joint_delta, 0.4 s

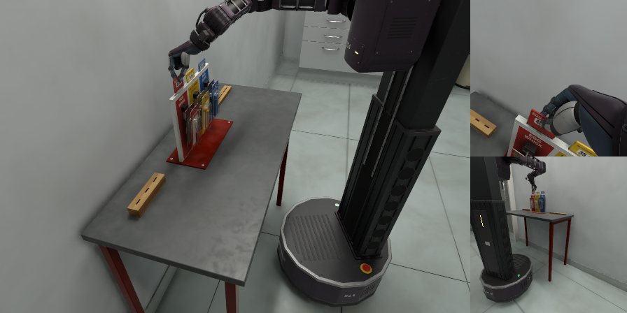R joints 91 23 -96 84 48 -62 99, 649 -14 1075, 20 31 -93, 94 -33 8, 0, tips 12 32 105, 19 44 105, 3 42 105, -8 36 47, -18 36 43. Torso joints 741. Base. Camera 534 864 1459, -5 -78 -62, -100 7 -1

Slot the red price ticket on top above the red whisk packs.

R491497496492489509501500t501515494i499493497m501492496r500499501l500500500 B500500500
